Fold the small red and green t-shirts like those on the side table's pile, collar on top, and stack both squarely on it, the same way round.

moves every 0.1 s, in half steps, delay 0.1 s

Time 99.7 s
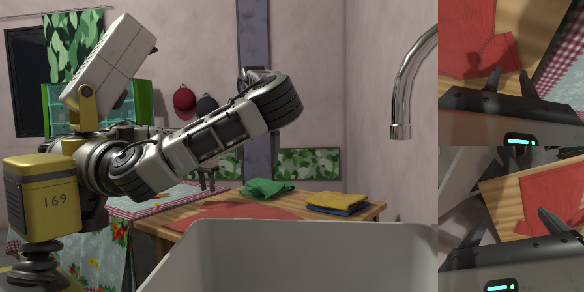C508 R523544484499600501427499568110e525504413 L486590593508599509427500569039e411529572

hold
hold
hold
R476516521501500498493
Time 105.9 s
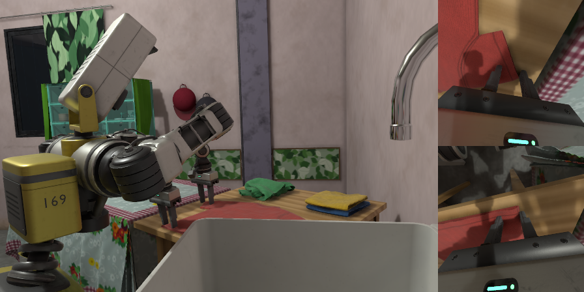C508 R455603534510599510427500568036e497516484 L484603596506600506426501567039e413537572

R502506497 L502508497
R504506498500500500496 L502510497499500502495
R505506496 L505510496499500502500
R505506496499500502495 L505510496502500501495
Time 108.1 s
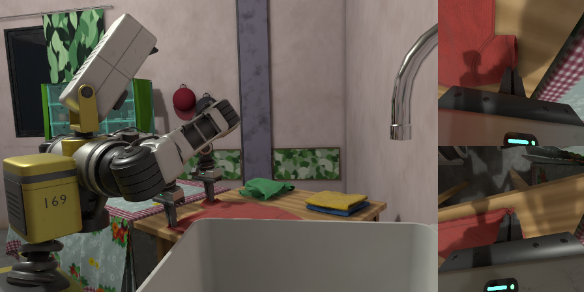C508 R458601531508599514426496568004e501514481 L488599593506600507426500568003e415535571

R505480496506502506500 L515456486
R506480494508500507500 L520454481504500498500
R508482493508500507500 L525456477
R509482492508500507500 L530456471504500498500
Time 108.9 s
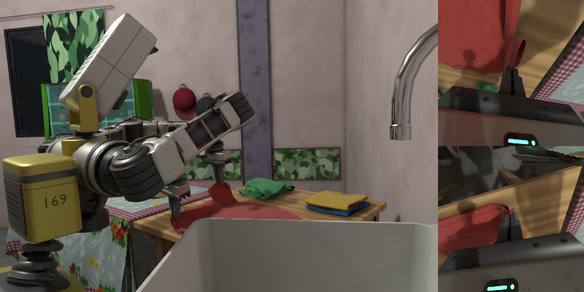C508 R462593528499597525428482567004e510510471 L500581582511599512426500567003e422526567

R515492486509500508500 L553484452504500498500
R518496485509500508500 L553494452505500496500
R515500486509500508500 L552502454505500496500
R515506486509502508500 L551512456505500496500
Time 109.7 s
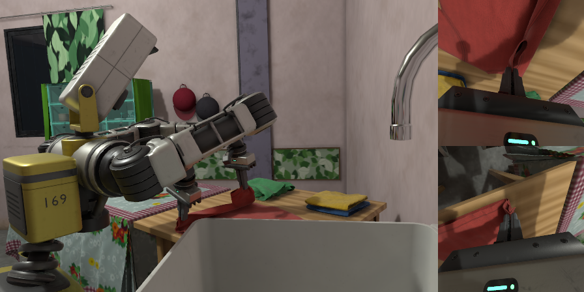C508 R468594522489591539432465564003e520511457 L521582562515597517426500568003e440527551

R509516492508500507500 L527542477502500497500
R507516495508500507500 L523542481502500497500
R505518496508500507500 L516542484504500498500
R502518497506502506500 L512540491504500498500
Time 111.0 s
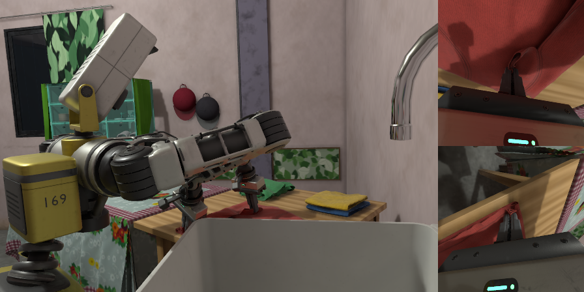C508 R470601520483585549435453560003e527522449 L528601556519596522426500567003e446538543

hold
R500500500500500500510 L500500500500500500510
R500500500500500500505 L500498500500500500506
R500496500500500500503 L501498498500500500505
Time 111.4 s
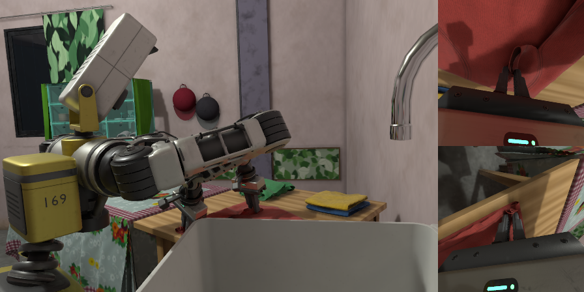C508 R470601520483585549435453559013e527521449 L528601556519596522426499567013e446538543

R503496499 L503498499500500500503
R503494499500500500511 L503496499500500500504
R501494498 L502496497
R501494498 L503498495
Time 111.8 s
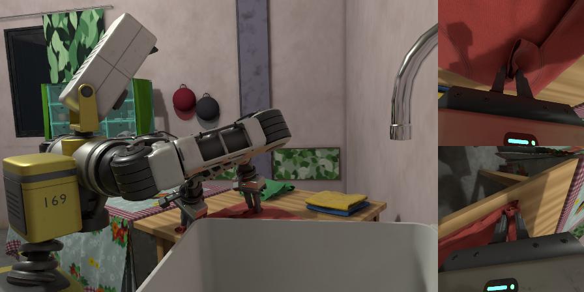C508 R470600520483586549435453560018e527521449 L528600556519596522426499567022e446538542

R505496496498500499500 L506498494
R508498493494500494500 L509498492
R512500491492500491500 L514498487
R514500487492500491500 L520500481
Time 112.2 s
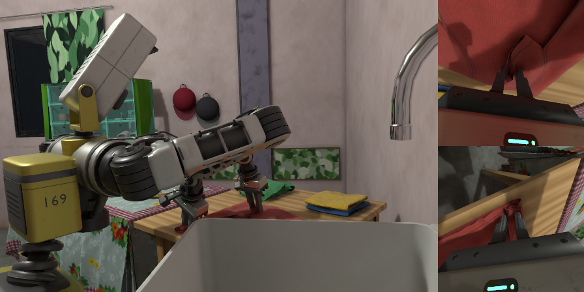C508 R472599519485587546434456561018e527519449 L530599554519596522426499567022e447538540

R518498485492500491500e493476500 L524498479
R519498483492500491500e491474499 L526498478
R519500483493500489500 L520498481
R517500482492500491500 L510500487
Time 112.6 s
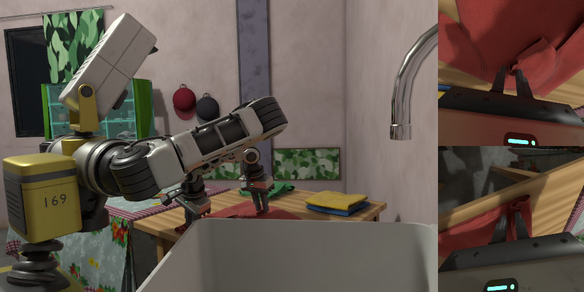C508 R475599515491591541431465563018e525514449 L535599550519596522426499567022e453540528

R511498488492500493500
hold
R503500499
hold
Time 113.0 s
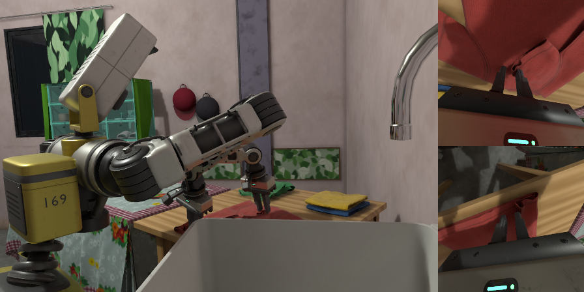C508 R477599513495593537430470565018e524512449 L536599549519596522426499567022e454541523

hold
R504502498498500496500 L502498501502500497500
R509502492495500493500 L503496499506500494500
R513500489492500491500 L503494499507500492500
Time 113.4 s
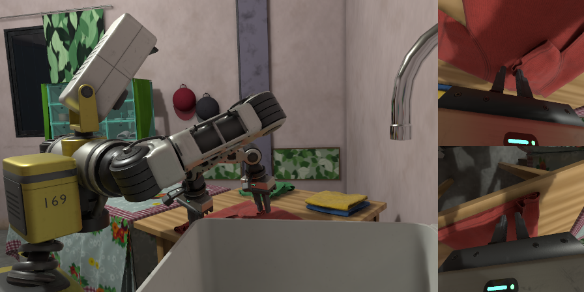C508 R478599513497593536429472565018e524511449 L536599549520595523426499567022e454541526

R512500486492500491500 L503492495507500492500
R513500489493500489500 L501490498507500492500
R513500489492500491503 L501486498507502492500
R511498488492502491500 L498484499506500494500
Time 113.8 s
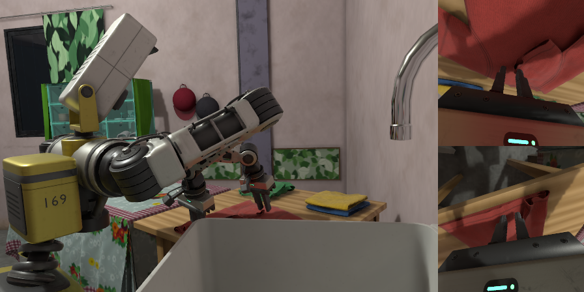C508 R481599510504595531427482566019e523509450 L536597548526592528426500567022e451538534

R511492488492502491503 L497482498504500498504
R511484488493500492500 L493476496501500498500
R512476491493498492503 L487470495501500498500
R512468491492500493500 L483466493
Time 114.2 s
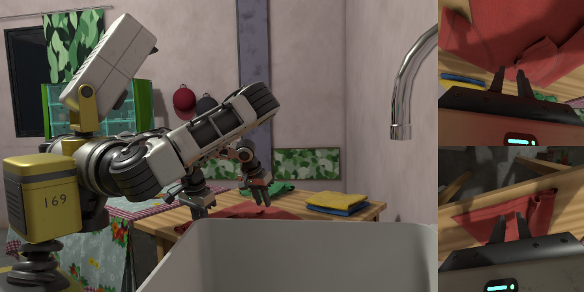C508 R484597508510596525427490567027e521506450 L535592548528591530426500568026e449534538

R510460490492500493503 L482462492501500498504
R510454490495500493500 L478458490
R509450492495500493500e486466480 L474454489501500498500
R507462492494500494500e487472486 L479464492
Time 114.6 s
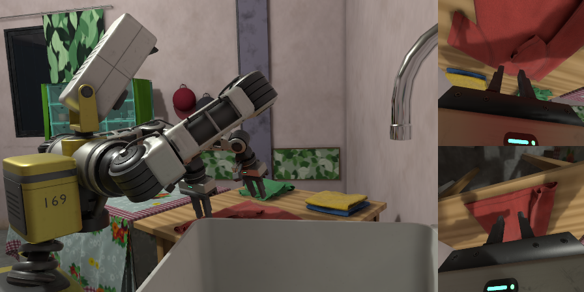C508 R486588505515597521426497568030e519500447 L531584546530590531426501568030e445528544

R504482498 L490484497
hold
hold
R505500496 L497498501
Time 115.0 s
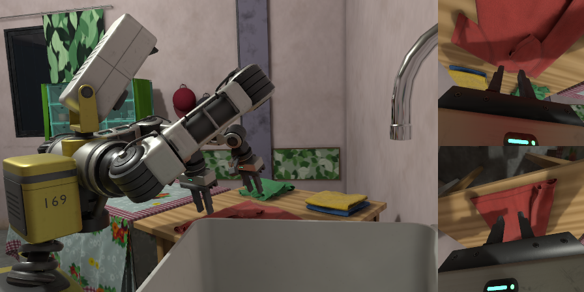C508 R487584505517597518426500568030e518497445 L529580545530590531426501568030e443525546

R537496475 L478492506499500502500
R573492454 L462486510497500505500e471480530
R588490447 L454484508494500506500e468476532
R589492450 L454488504494500506500
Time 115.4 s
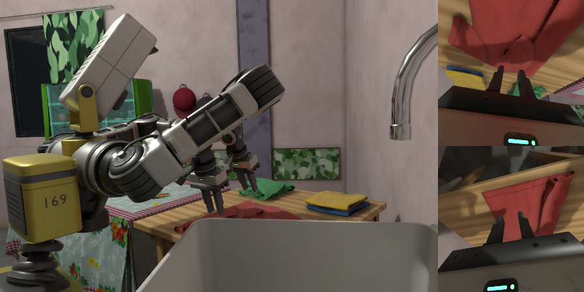C508 R497583498517597519426500568030e521498436 L523578546528591530426500568030e440523550

R587494458e524544406 L456490500495500504500
R584494466e518546420 L456490496495500504500
R577496475e512540440 L459492490494500506500
R571498485500502500500e510540455 L461494487494500506500
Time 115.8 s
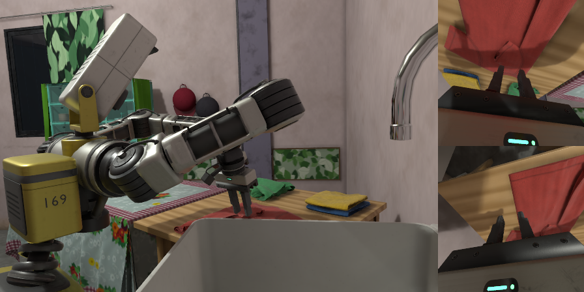C508 R516581490517597519426500568030e526506415 L513576546525593527426501568030e433519556

R563500495e507530476 L464496482496500507500
R557500505 L466498478496500507500
R552498518 L469500470495500504500
R551502527 L468502463495500504500
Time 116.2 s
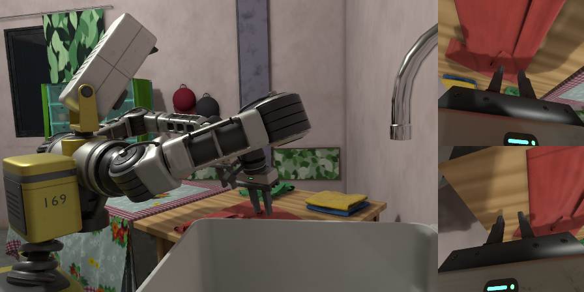C508 R529581489517597519427499568030e528513409 L506575542521595523426500568030e429517559

R554504534 L468504456495500504500
R558506540501500498500 L468508452494500506500
R559506546 L467510449494500506500
R559508546501500498500 L469510445495500504500e507494492
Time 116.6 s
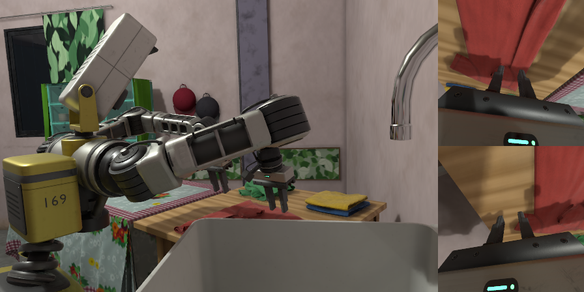C508 R543582498517597519427500568030e530514417 L498576531518597519427500568030e428517560

R557510545502500497500 L473512443495500504500e508494491
R553510544 L476512445495500504500e514498487
R546510540 L482512451494500506500
R537510535503500499500 L488514454494500506500
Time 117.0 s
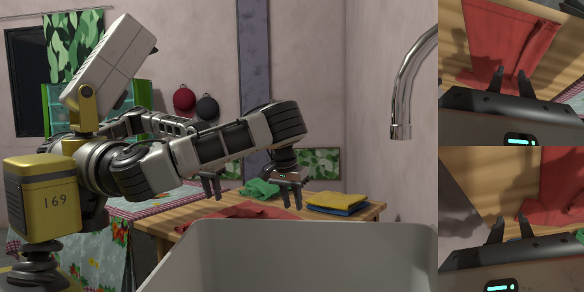C508 R553584507518596519427500568030e530516425 L493579520515597517427500568030e430516558

R530510529 L497516457495500504500
R524510526 L503516458496500502500
R521512524 L509516457496500502500
R521512524 L514520452496500502500
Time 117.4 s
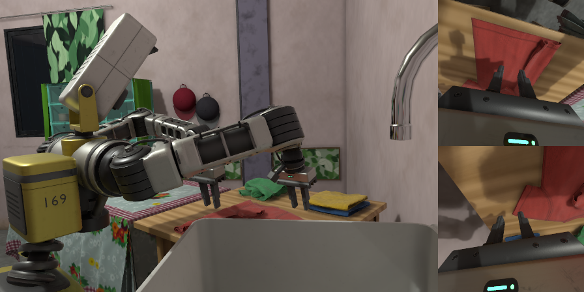C508 R560587513518596520427499568030e531519434 L493582509512598513426500568030e436519553

R518512524 L518522448496500502500
R515514522501500498503 L523522448496500502500
R511516520 L528524447
R508514518 L534526446496500502500e536514449
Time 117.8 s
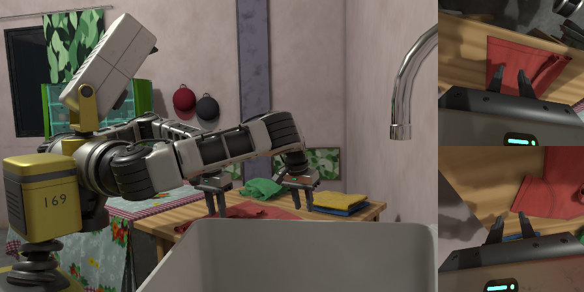C508 R563589518519596521427500568033e530522439 L496587500510599511426500568030e441522547

R503514515e496504523 L540528447496500502500
R499514513 L540526451
R500508507500500500500 L524516470499500502500
L509506489
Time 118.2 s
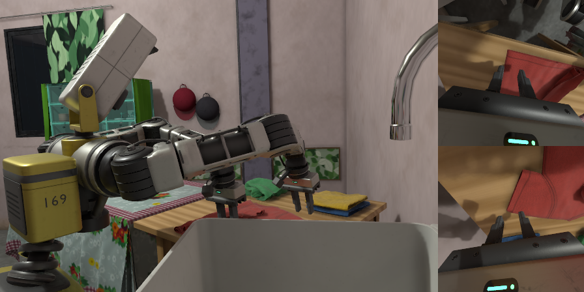C508 R564592521519596521427500568033e529523443 L504592489508599510426499568030e449526535

hold
hold
R502510504 L498510499
R507520508 L495520497
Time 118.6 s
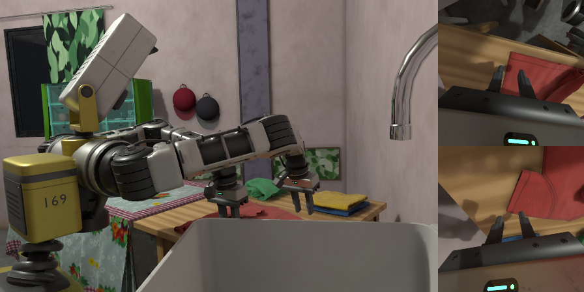C508 R564593521519596521427500568033e529524444 L505593488508599509426499568030e450527533

R507524508 L494524494
R506522506 L496522495
R504520505 L497522498
R502520504 L498520499
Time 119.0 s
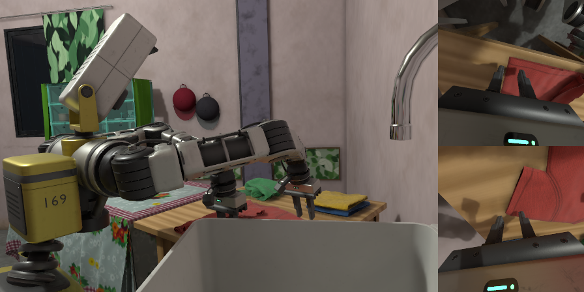C508 R565598523518596520427500568033e529527446 L504598487508599509426499568030e451529533

R501518503 L500518500
R500516500 L500514500
L500508500
hold
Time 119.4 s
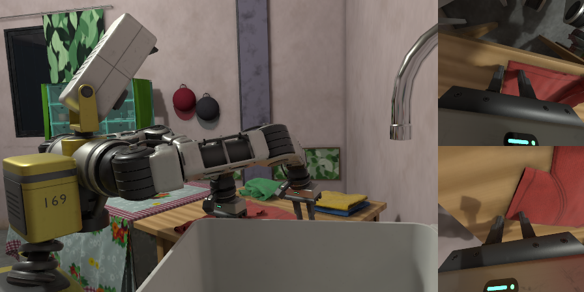C508 R565601523518596520427500568033e529529447 L504601487508599509426499568030e451531533

hold
R500500500
R500502500 L500502500
R500504500 L500504500
R500506500 L500506500
R500506500
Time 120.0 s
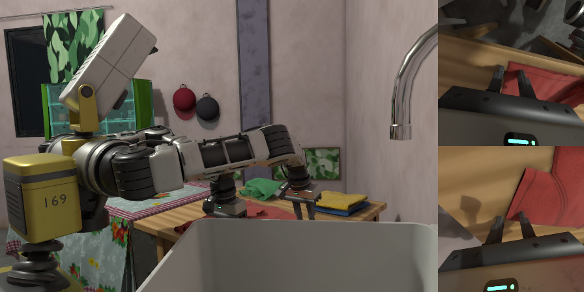C508 R565602523519596521427500568033e529529447 L503602487508599509426499568030e451532533

R500506500 L500504500
R500504500 L500504500
R500504500 L500506500
R500506500 L502506501
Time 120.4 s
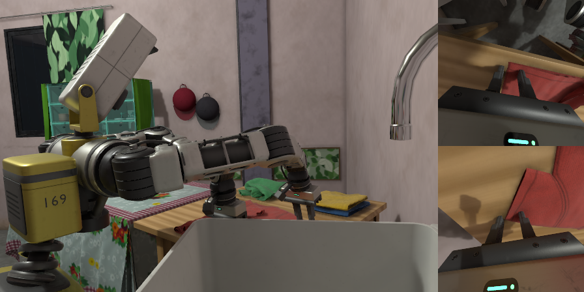C508 R566603523519596521427500568033e529530448 L503603487508599509426499568030e451532533

L502506501
L500508500
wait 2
R499508502 L499506502
R496508502 L498506503
R495508504498500499493 L495506504498500499494
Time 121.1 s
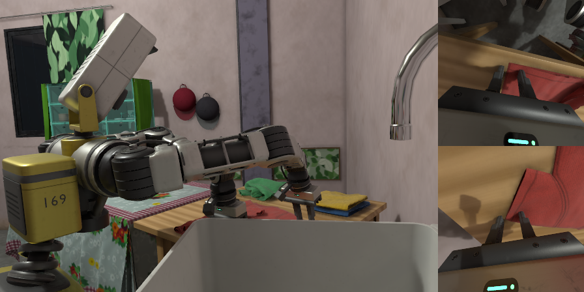C508 R565603523519596521427499568033e529530448 L504603487507599510426499568030e451532533

R493508505 L494506506
R494508503499500502494 L494506506500500500495
R493508505499500502500 L494506506
R494508506500500500494 L494508506500502500494
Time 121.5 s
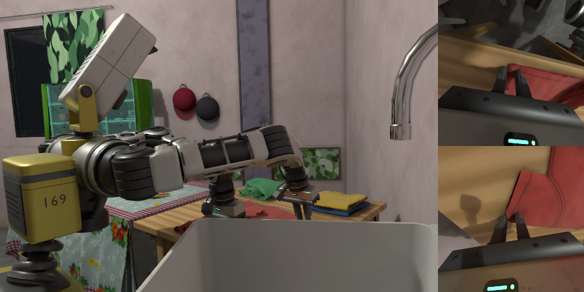C508 R564603524519596521427500568019e529530448 L503603488508599509426500568019e450532534

R492508507 L493506508
R493508505497500501493 L494506506500500500494
R494510503497500501493 L497508505500500500494
L499508502500500500495
